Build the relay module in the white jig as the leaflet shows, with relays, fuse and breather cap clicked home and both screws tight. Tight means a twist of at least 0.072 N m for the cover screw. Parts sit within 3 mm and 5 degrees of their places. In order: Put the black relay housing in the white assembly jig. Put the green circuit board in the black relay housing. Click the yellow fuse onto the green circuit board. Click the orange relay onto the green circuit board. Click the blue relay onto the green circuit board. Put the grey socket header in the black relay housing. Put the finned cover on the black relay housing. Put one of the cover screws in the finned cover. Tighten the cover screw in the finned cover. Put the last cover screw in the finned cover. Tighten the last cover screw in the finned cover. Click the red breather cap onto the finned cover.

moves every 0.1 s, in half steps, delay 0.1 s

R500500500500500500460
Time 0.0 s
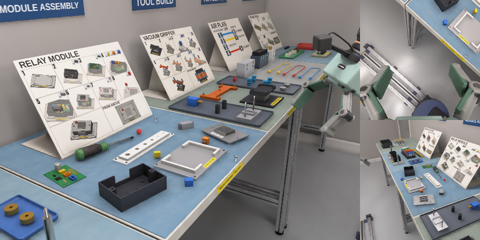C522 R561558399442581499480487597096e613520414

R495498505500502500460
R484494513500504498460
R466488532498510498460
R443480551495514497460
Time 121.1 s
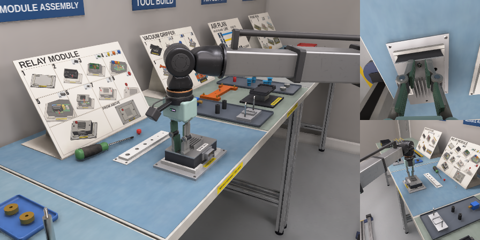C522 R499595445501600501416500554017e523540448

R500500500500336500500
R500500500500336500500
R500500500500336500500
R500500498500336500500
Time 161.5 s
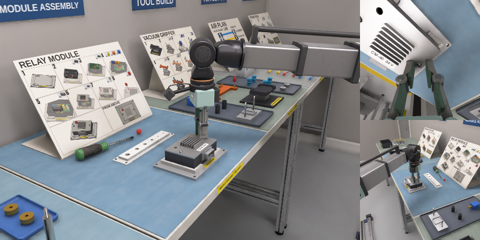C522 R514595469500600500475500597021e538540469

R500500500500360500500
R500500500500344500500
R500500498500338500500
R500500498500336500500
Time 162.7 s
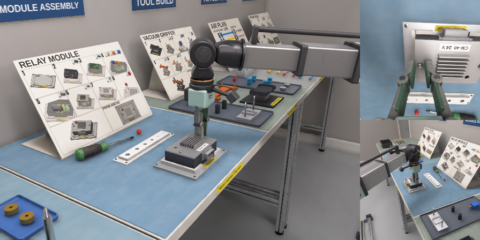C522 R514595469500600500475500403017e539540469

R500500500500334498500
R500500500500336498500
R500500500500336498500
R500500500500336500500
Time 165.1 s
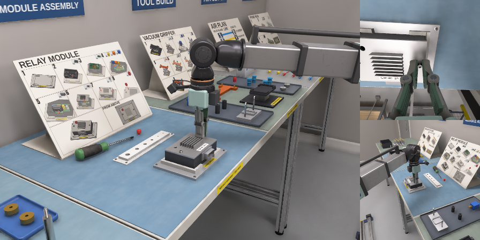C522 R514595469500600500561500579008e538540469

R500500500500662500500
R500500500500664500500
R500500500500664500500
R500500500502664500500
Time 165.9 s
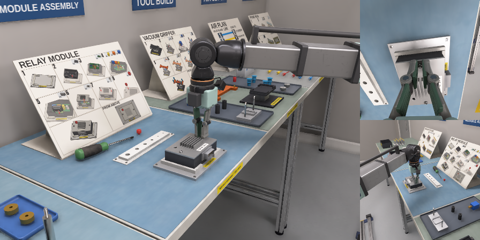C522 R514595469500600500565500424008e539540469

R498500498500666502500
R498500500500666500500
R498500500500666500500
R498500500500664500500
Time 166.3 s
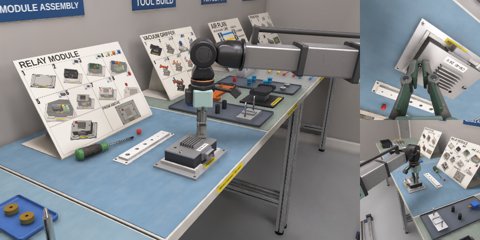C522 R514595469500600500480500402008e539540469

R498500500500664500500
R498498500500664502500
R498498502500664502500
R498500502502664500500
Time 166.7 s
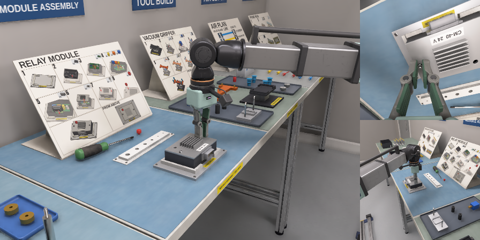C522 R514595469500600500417500444008e538540469

R498500502500664500500
R498500502500666500500
R498500502500666502500
R498500502502666502500
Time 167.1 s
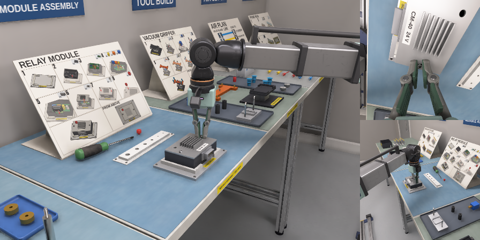C522 R514595469500600500405500530008e538540469

R498500502502664500500
R499498504502656500500
R499498504500614500500
R501498504500568500500
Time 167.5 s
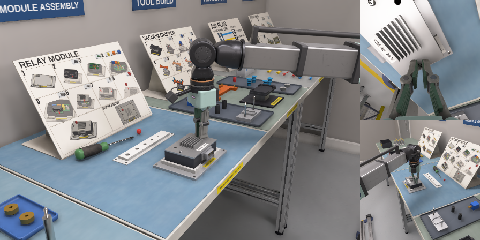C522 R514595469501600500468500595008e538540469

hold
R500500502
hold
hold
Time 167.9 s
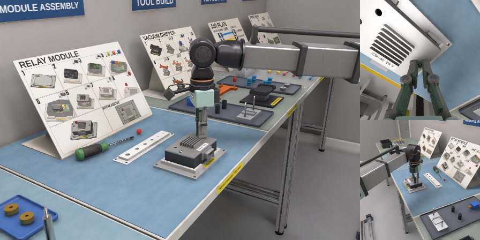C522 R514595469500600500481501598008e538540469

R500500502502492500514
R498500502502478500509
R498500502500436500500
R500500500500392500500
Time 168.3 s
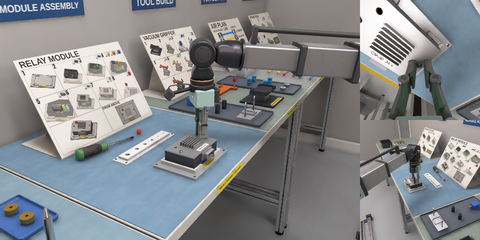C522 R514595469500600500470500595018e538540469

R500500498500358500500
R500500498500344500500
R500500498500338500500
R500500500500336500500
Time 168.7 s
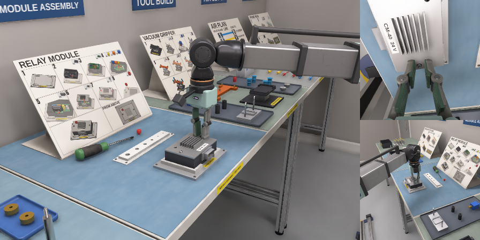C522 R514595469500600500411500546017e538540469

R500500500500336500500
R500500500500336500500
R500500500500336498500
R500500498500336498500
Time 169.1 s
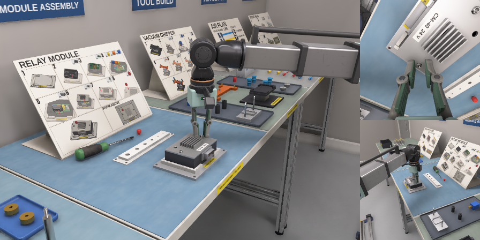C522 R514595469500600500409500459017e539540469

R500500498500336498500
R502500498500336500500
R502500500500334500500
R502500500500334500500
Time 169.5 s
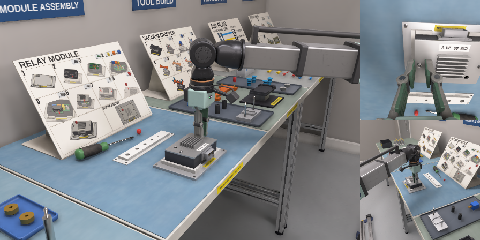C522 R514595469500600500475500403017e539540468

R500500500500334500500
R500500500500336498500
R500500502500336498500
R500500502500336498500
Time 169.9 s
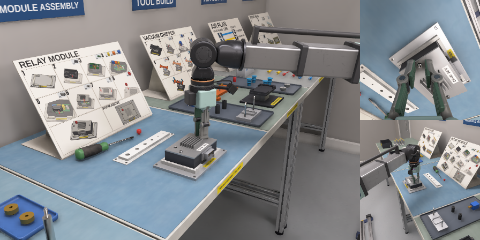C522 R514595469500600500560500420017e539540469

R502500502500336500500
R502500500498336500500
R500500500500336500500
R500500502500336500500
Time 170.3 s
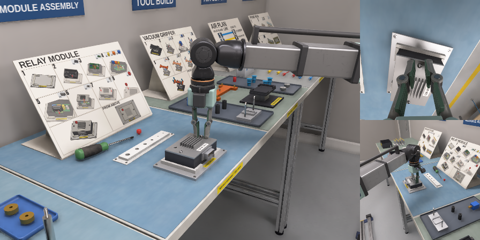C522 R514595469500600500599500486017e539540469

R498500502500334500500
R500500502500334500500
R498500500500336500500
R500500500500344500500
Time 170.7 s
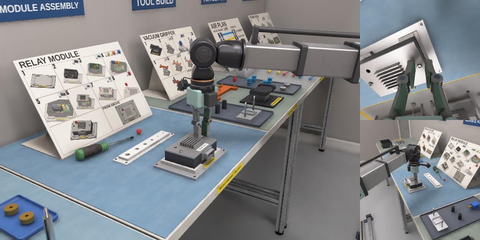C522 R514595469500600500573500569017e539540469

R500500500500386500500
R500500500500432500500
hold
hold
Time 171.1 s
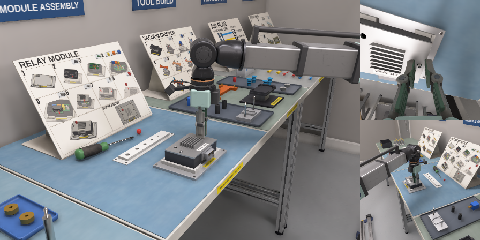C522 R514595469500600500520500598017e539540469

hold
hold
R500500500500508500483
R500500500500522500500
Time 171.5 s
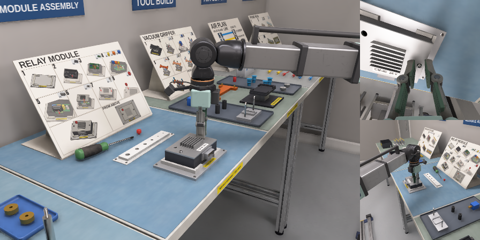C522 R514595469500600500520500598017e539540469

R500500500500564500500
R500500502500606500500
R500500502500640500500
R500500500500656500500
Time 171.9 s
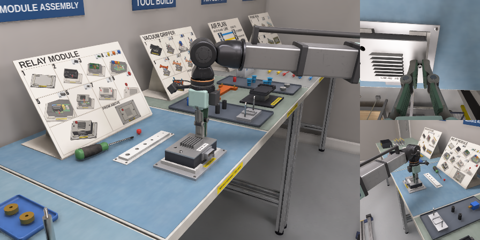C522 R514595469500600500561500579008e539540469

R500500500500662500500
R502500500500664500500
R500500500500664500500
R500500500500664500500
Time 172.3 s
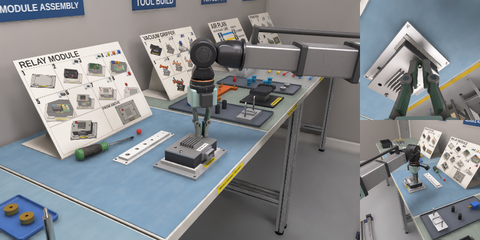C522 R514595469500600500600500503008e539540469

R500500498500664500500
R500500498500664500500
R500500498500664500500
R500500498500664500500
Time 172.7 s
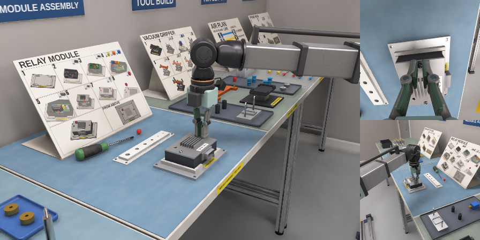C522 R514595469500600500565500424008e539540469

R498500498500666500500
R498500500500666500500
R498500500500666500500
R498500500500664500500
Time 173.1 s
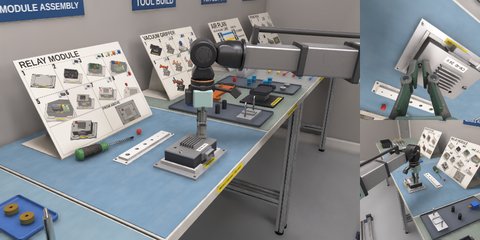C522 R514595469500600500480500402008e539540469

R498500500500664500500
R498500500500664500500
R498500502500664500500
R498500502500664500500
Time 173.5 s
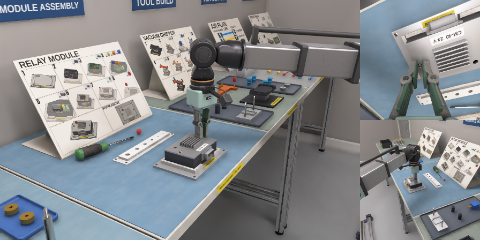C522 R514595468500600500417500444008e539540469

R498500502502666500500
R498500502502666500500
R499500504502666500500
R499500504502664502500
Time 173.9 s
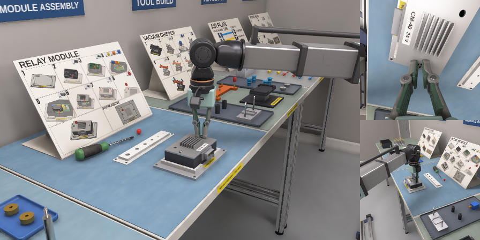C522 R514595468500600500409501541008e538540469

R499500504502664502500
R501500504502656500500
R498500502500616500500
hold
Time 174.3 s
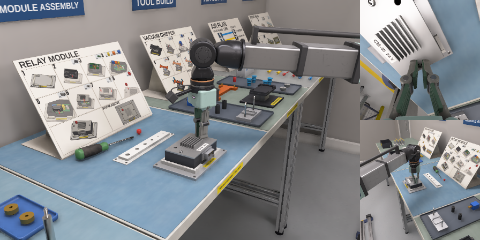C522 R514595469500600500461500592008e538540469

hold
hold
hold
hold
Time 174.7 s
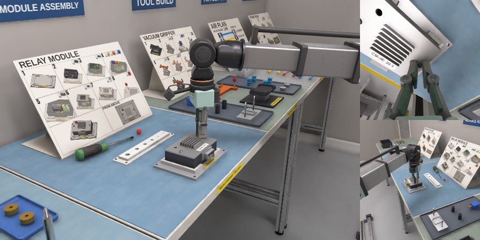C522 R514595469500600500480500598008e538540469

R500500502
hold
R500500502502498500514
R500500502502492500509
R498500502500472500500
R500502500500430500500
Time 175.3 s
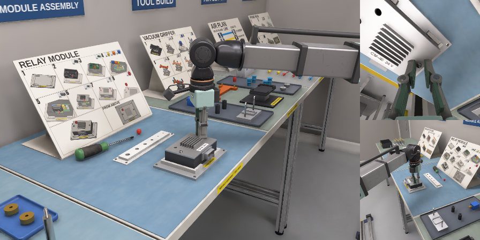C522 R514595469500600500476500597017e538540469

R500502500500388500500
R500502500500358500500
R500502498500346500500
R500502498500340500500
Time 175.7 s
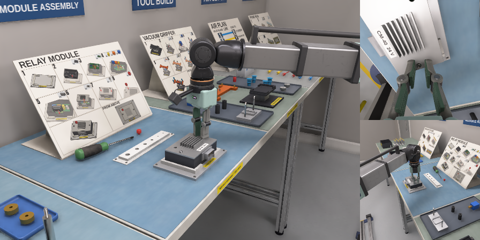C522 R514595469500600500428500570017e538540469

R500502498500340500500
R500502500500338500500
R500502500500338500500
R500502500500338500500
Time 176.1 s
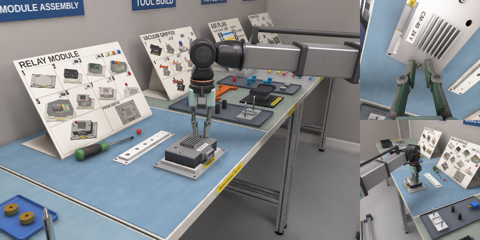C522 R514595469500600500401500490017e538540469

R500502500500340500500
R500502500500340500500
R500502500500340500500
R502502500500338500500
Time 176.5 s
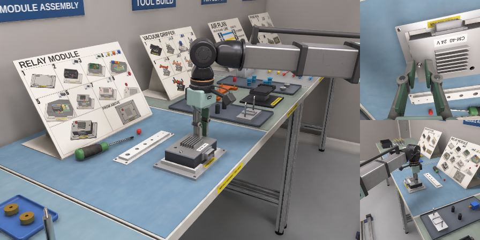C522 R514595469500600500453500412017e538540469

R502502500500338500500
R502502500502338500500
R500504500500338500500
R500504500500338500500
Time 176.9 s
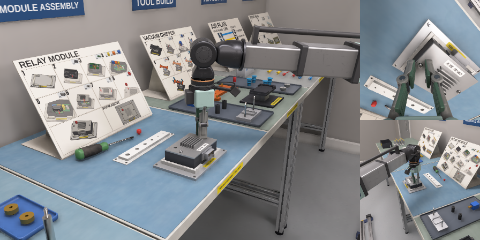C522 R514595469500600500528500404017e539540469

R500504502500338500500
R500504500500338500500
R500504500500338500500
R500504500500340500500
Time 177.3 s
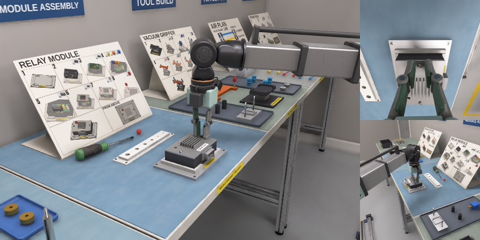C522 R514595469500600500596500471017e539540469

R500504502500340500500
R500504500500338500500
R498504500500338500500
R498504500500338500500
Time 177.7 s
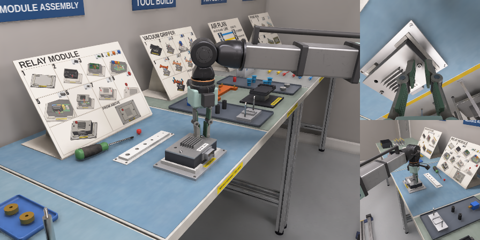C522 R514595469500600500589500545016e539540469

R498504500500352500500
R500504500500396500500
hold
hold
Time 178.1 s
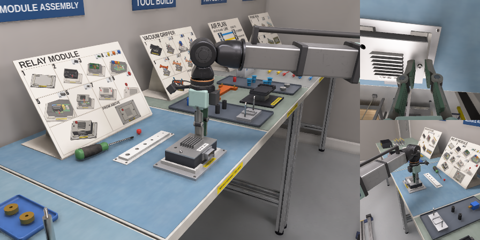C522 R514595469500600500534501594017e539540469

hold
hold
hold
R502504502502508500491
R502504502502522498491
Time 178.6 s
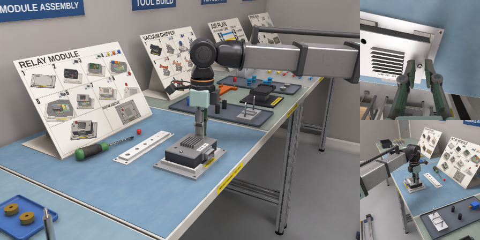C522 R514595469500600499531501595017e539540469

R502504502502562498492
R502502502502604500491
R500502500500638500500
R500502500500654500500
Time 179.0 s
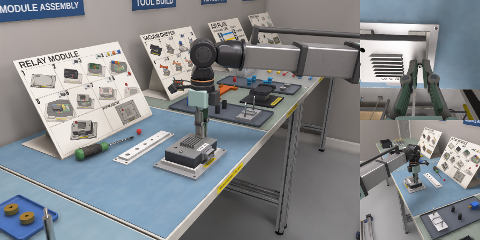C522 R514595469500600500554500584008e539540469

R500502500500662500500
R500502500502664500500
R500502500502664500500
R500502500500662500500
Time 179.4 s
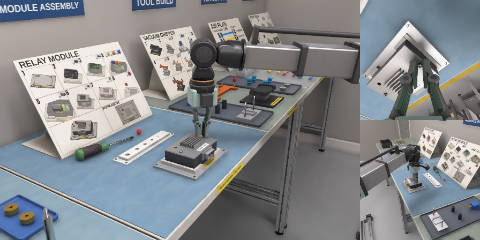C522 R514595469500600500600500505008e539540469

R500502500500662500500
R500502500500662500500
R498502500500662500500
R498502500500662500500
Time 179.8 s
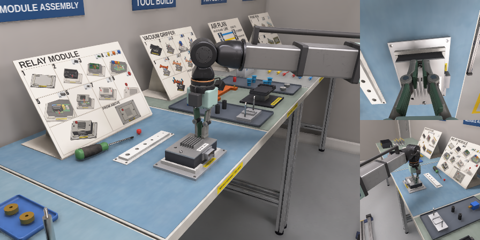C522 R514595469500600500568500426008e539540469

R498502500500662500500
R498502500500664500500
R498502500500664500500
R498502500500662500500
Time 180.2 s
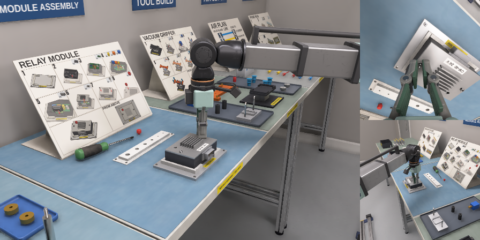C522 R514595469500600500486500401008e539540469

R498502500500662500500
R498502500500662500500
R498502500500662500500
R498502500500662500500
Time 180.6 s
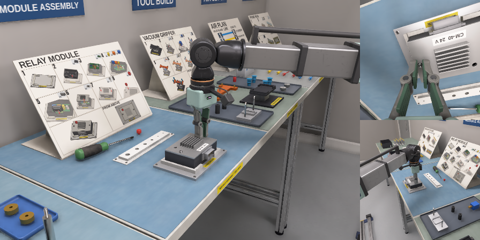C522 R514595469500600500421500438008e539540469

R498502500500662500500
R498502500500662500500
R498502500500662500500
R498502500502662500500
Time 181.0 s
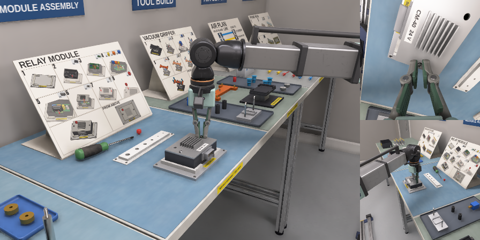C522 R514595469500600500402500521008e538540469

R498502500502662502500
R498502502502654502500
R498502502500612502500
R498502502500566500500
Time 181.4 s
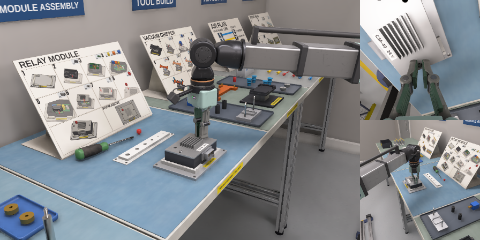C522 R514595469500600500453500589008e539540469

hold
hold
hold
hold
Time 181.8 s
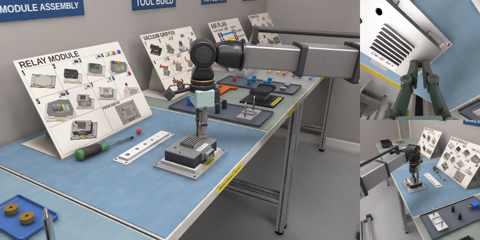C522 R514595469500600500480500598008e539540469

R498502502500500500514
R498502502500500500509
hold
hold
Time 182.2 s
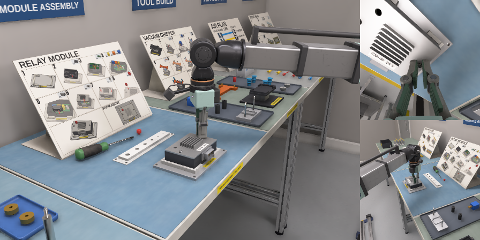C522 R514595469500600500481500598015e538540469

hold
hold
R496496503
R491488508500498502500
R475478519499498506500
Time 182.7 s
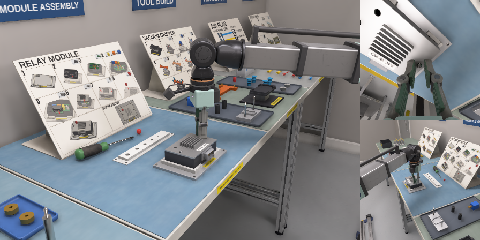C522 R514595469500600500481500598017e538540469

R456470532497498515500
R427470552495498524500
R402476570492498532500
R384486582492498539500
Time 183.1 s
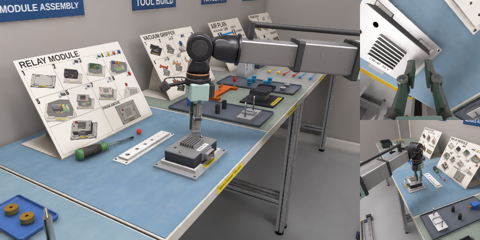C522 R508591473494600498480500598017e536537473

R374494590491498543517
R370502593491496545500
R370508593491496545500
R379512585493498542500
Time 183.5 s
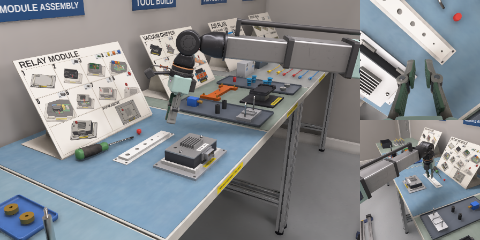C522 R486590488470595493478501598028e527539491

R391514576494498538500
R416516557496500528500
R439514541496500519500
R466510522
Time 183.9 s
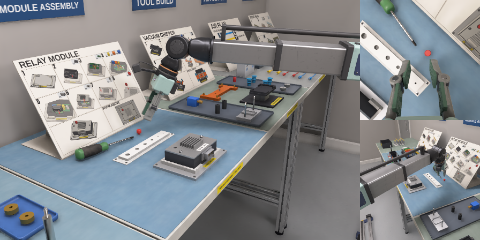C522 R470592500453588489477500597034e520544502

R484506512499500506500
hold
hold
R500500500
